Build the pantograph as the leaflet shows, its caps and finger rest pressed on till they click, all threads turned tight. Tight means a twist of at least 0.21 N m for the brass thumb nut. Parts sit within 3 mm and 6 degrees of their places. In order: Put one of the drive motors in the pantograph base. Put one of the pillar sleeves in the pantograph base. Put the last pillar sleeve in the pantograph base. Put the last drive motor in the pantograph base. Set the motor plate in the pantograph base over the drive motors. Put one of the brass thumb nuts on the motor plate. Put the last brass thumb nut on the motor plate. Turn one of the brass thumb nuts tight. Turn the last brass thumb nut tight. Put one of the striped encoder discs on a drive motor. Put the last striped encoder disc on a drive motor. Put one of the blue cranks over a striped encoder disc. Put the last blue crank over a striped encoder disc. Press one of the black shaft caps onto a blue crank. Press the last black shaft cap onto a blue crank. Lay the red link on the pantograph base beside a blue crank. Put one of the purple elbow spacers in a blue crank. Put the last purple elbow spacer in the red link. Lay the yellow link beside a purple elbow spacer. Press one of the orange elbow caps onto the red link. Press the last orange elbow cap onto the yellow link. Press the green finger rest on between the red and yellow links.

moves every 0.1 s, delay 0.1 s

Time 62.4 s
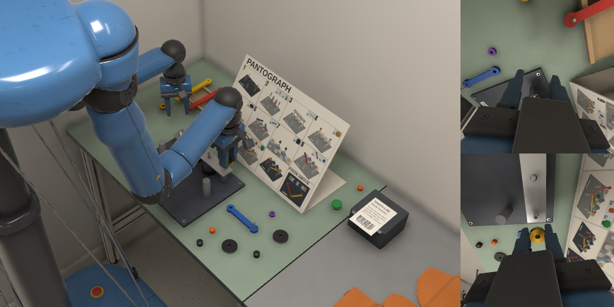C546 R499815548500600500560500580026e454766482 L458823612500600499600500505047e394763564

R493500505500489500500 L478513543501519500500
R494504504500491500500 L480512539501517500500
R497508502 L482510532500515500500
R499508501500499500500 L487507524500511500500
R500504500 L492504515501507501500
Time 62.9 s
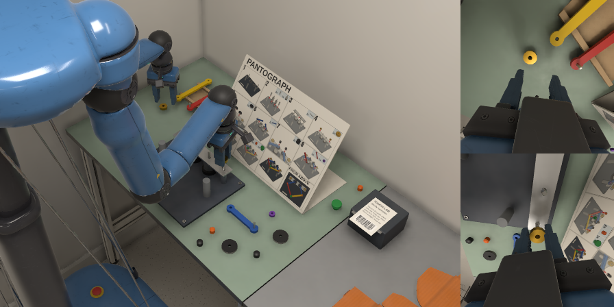C546 R497818550500600500548500588026e454766482 L447830633501600499596499473047e395760574

L496501508501504501500
hold
hold
hold
hold
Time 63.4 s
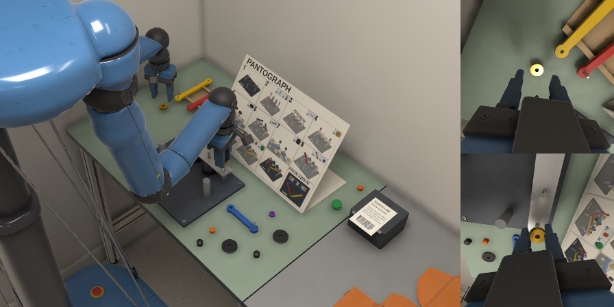C546 R497818550500600500548500588026e454766482 L445830636500600500595500468047e395760575

hold
R499499500 L500501500
hold
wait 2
R500503499 L500501499
R500506499 L500504499
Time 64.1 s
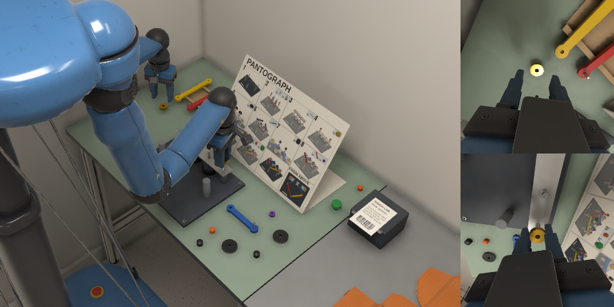C546 R496819550500600500548500588026e454766482 L445831636500600500595500469047e395760575

R500506499 L499508499
R500506500 L499510500
R500506500 L500513500
R500505500 L500515500
R500506499 L500515500
